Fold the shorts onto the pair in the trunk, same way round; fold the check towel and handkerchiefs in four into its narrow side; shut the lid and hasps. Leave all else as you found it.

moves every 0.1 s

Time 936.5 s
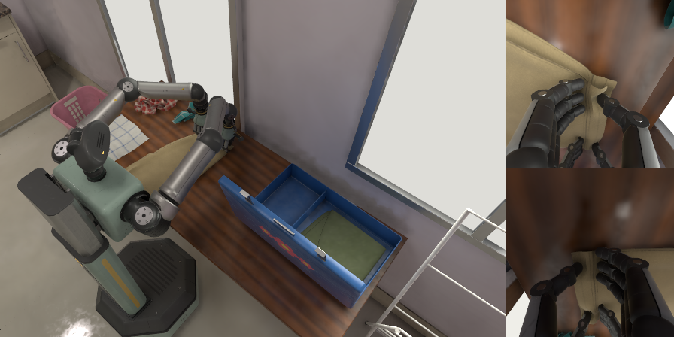C553 R468857554491600501440496420020t500481645i523517647m500518646r477515647e459767480 L439858574501600496561503579017t500519645i523484647m500484647r477488647e369768553

Rt500505500i500494500m500495500r500494500 Lt500495500i500506500m500505500r500506500
Rt500505500i500494499r500493499 Lt500497500i500506500m500505500r500506500
Rt500505500i500493499m500495500r500493499 L500503500t500500499i500506500m500505500r500506500
Rt500506500i500493499m500495500r500493499 Li500506499m500506499r500507499
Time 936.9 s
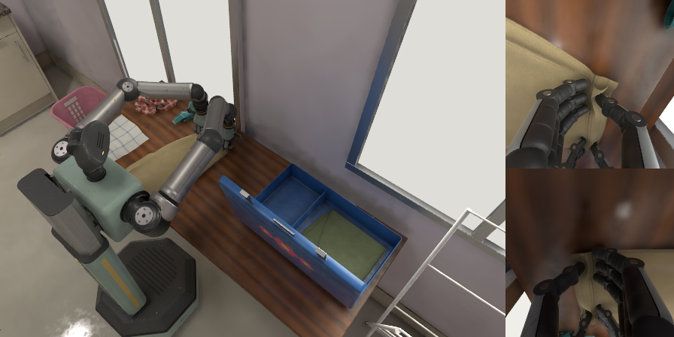C553 R468857554491600501440496420014t500484646i523512647m500516647r477511647e459767480 L439858574501600496561503579012t500518645i523489647m500488647r477493647e369768553

Rt500506500m500495500r500493500 L499502500i500507499m500506499r500507499
R500503500t500502499i500494500m500499500r500493499 Li500507499m500506499r500506499
R500503499i500494500r500492499 L500503501m500505500
R500503499i500494500m500500499r500491498 Lt500499500i500506499m500505500
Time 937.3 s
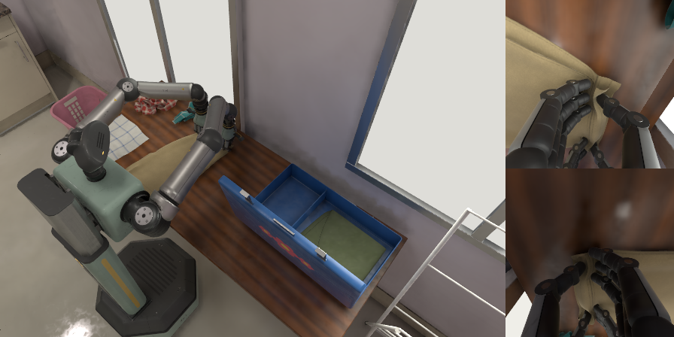C553 R468857554491600501440496420013t500485646i523507647m500515647r477507648e459767480 L439858574501600496561503579009t500520645i523493647m500493647r477497647e369768553

Ri500493499 L500502500t500499500i500501499m500506500
Rt500505499i500497499m500497500r500496498 Lm500506499
Rt500511496i500496498m500494499r500494497 Lt500496499i500503499m500503499r500503499
Rt500517493i500493496m500491497r500490495 Lt500490496i500507498m500505497r500506497
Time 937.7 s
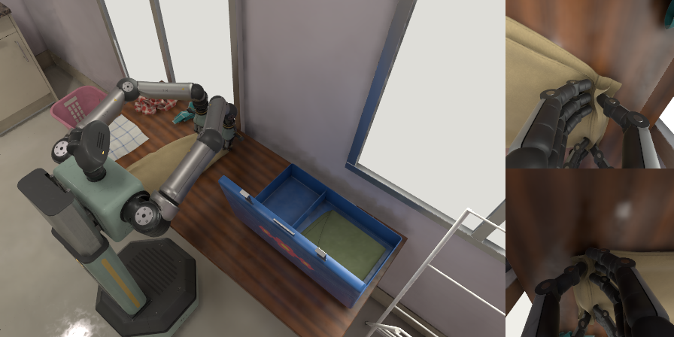C553 R468857554491600501440496420011t500486645i523503647m500515647r477505647e459767480 L439858574501600496561503579007t500520645i523493646m500495648r477498647e369768553

Rt500518492i500492496m500490497r500489495 Lt500484494i500510497m500508496r500509496
Rm500490496 Lt500483493i500510496m500509495r500509495
Li500507497
Rm500490497 Lm500510496
Lr500506498
R500502499r500492496 L499501500
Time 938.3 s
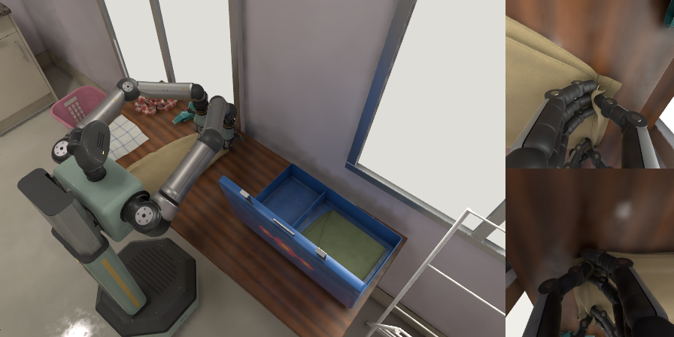C553 R468857554491600501440496420003t500494642i523498644m500514646r477501646e459767480 L439859574502600496561502579003t500515644i523500645m500495647r477503645e369768553

R499497498 L498496499
R498491496i500497499 L497490497t500486494
R498487495 L496486496i500504498r500505497
R497484495r500493497 L496484495
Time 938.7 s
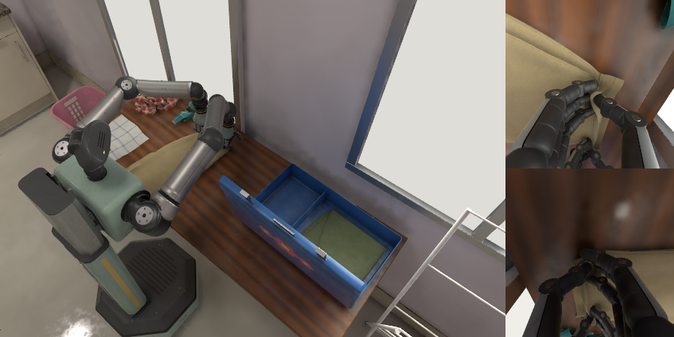C553 R468855554492600501440496420001t500494642i523496643m500513646r477500645e460765479 L439856573501600496561503579002t500514643i523501644m500495647r477504645e367765553

R497484495t500510495 L496483496
R497485495m500490496 L496484496
R498491496 L497490497
hold
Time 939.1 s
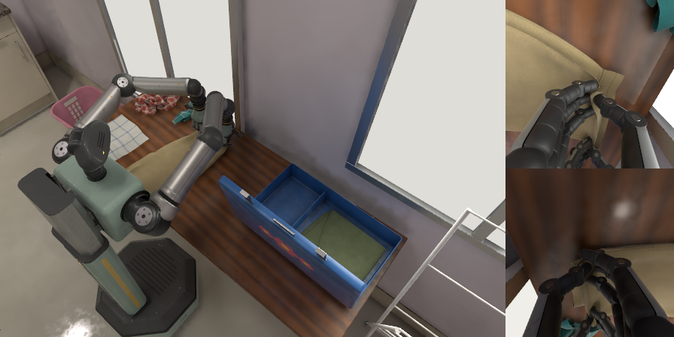C553 R467848552492600501440496420001t500495642i523495643m500513646r477499645e460761477 L437849572502600496561502579002t500514643i523501644m500495647r477505644e366762553

Rr500494497
hold
R500500498 L499500499
R501505500 L499505500
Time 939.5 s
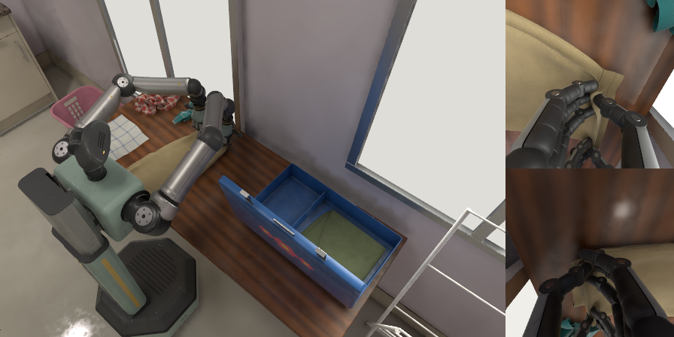C553 R467848552492600501440496420001t500495642i523495643m500513646r477499645e460761477 L438849572501600496561503579002t500514643i523501644m500495647r477505644e366762553

R502511501 L500510501
R502514502 L501513501
R502514502 L502512501
R501509501 L501508500
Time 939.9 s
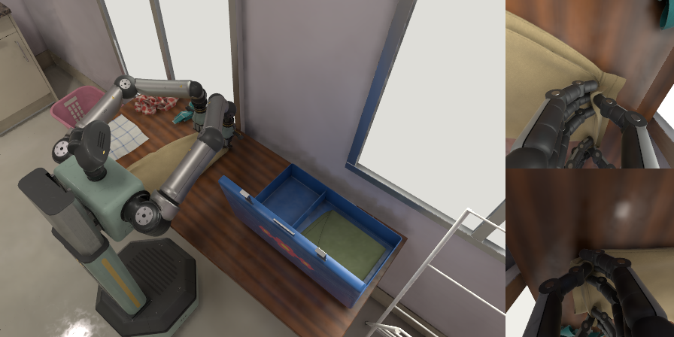C553 R468854553492600501440496420001t500495642i523495643m500513646r477499645e459765479 L438854572501600496561503579002t500514643i523501644m500495647r477505644e367765553

hold
hold
hold
R500500499
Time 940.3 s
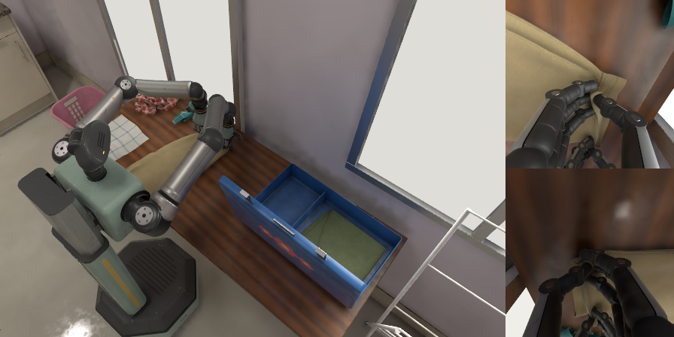C553 R468855553492600501440496420001t500495642i523495643m500513646r477499645e459765479 L438855572501600496561503579002t500514643i523502644m500495647r477505644e367765553

L499499500t500493496i500496500m500504497r500496500
L499498500500501501500t500506500i500482503m500489500r500484502
L499497500t500516502i500472503m500478500r500473503
L499497499500501500500t500518502i500477502m500479500r500468502
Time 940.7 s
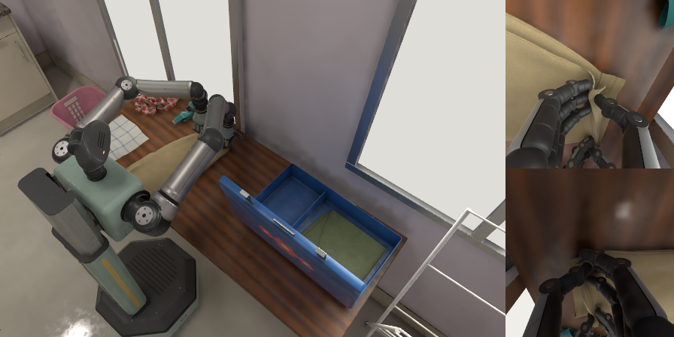C553 R468855553492600501440496420001t500495642i523495643m500513646r477498645e459765479 L438855573500600496562503579014t500518643i523488646m500486647r477492646e368765552

L499497499500502500500t500515502i500482501m500483500r500477501
Rt500510495 L499498500t500508501
L500498501500501501500t500503500i500495500m500496500
L500498502r500499500
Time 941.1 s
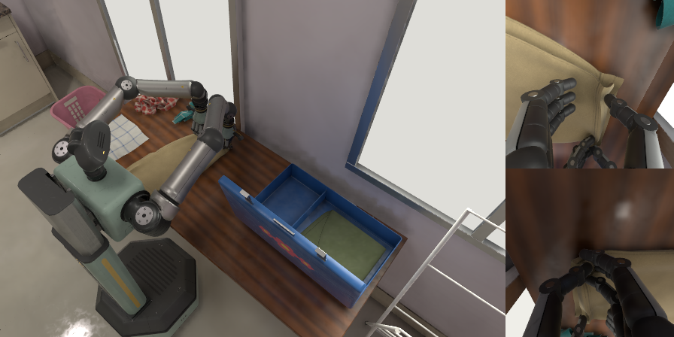C553 R468855553492600501440496420001t500495642i523495643m500514647r477497644e459765479 L438854573500600495563504577044t500532645i523471647m500470647r477470647e369765552

L501498502
L500499503
L500499503
L501499503
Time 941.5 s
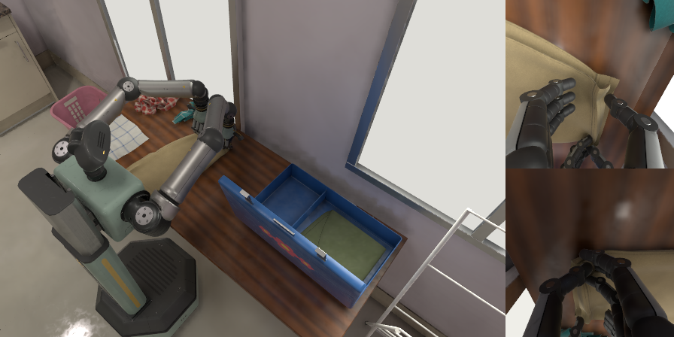C553 R468855554492600501440496420000t500495642i523495643m500514647r477497644e459765479 L439853575499600495563504577044t500532645i523470647m500470647r477470647e370765551

L501499503
Rr500496498 L500499502
L499499501
hold
